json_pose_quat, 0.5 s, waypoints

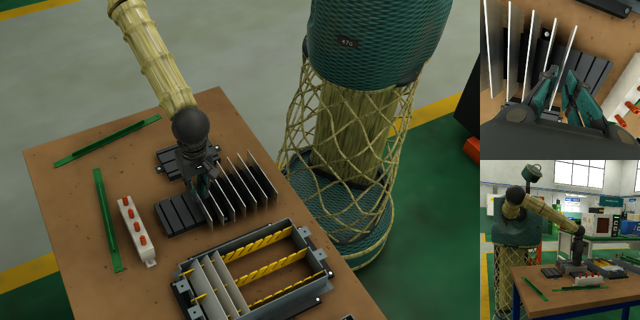R 707 -195 83, 1 1 -100, 81 -59 0, 18. Base. Camera 1397 291 1166, -58 -30 -76, -46 89 0
{"arm": {"position": [0.707, -0.195, 0.083], "rotation": [0.001, -0.891, -0.455, -0.004], "gripper": 0.018}, "base": [0.000, 0.000, 0.000]}

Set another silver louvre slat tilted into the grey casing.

{"arm": {"position": [0.707, -0.194, 0.062], "rotation": [0.001, -0.891, -0.455, 0.001]}}
